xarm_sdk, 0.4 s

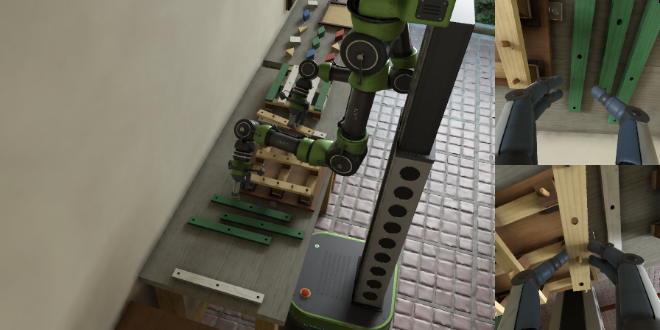R 311 -163 956, 1 -4 -100, -27 -96 4, 25, tips 0 -20 144, 12 22 146, -12 22 146. L 423 217 932, 0 0 -100, 5 100 0, 42, tips 0 30 145, 12 -29 147, -12 -29 147. Base. Camera 60 1356 2231, 20 -68 -70, -96 -29 0
right.set_servo_cartesian([310.9, -163.1, 955.9, 177.9, -1.2, -15.6])
right.set_gripper_position(170)
right.move_thumb(0.0, -20.4, 143.6)
right.move_index(11.5, 21.9, 146.0)
right.move_middle(-11.5, 21.9, 146.0)
left.set_servo_cartesian([422.8, 217.2, 932.4, 179.9, 0.1, 176.9])
left.set_gripper_position(283)
left.move_thumb(0.0, 29.8, 145.1)
left.move_index(11.5, -29.2, 146.7)
left.move_middle(-11.5, -29.3, 146.8)
base.move(0.0, 0.0, 0.0)

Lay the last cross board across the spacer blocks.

right.set_servo_cartesian([247.1, -143.8, 947.8, 177.5, -0.7, -2.0])
right.set_gripper_position(70)
right.move_thumb(0.0, 8.8, 129.1)
right.move_index(11.5, -4.6, 135.0)
right.move_middle(-11.5, -5.2, 135.1)
left.set_servo_cartesian([422.4, 217.2, 932.5, 179.9, 0.1, 176.9])
left.move_thumb(0.0, 30.0, 145.0)
left.move_index(11.5, -29.3, 146.6)
left.move_middle(-11.5, -29.4, 146.7)
base.move(0.0, 0.1, 0.0)
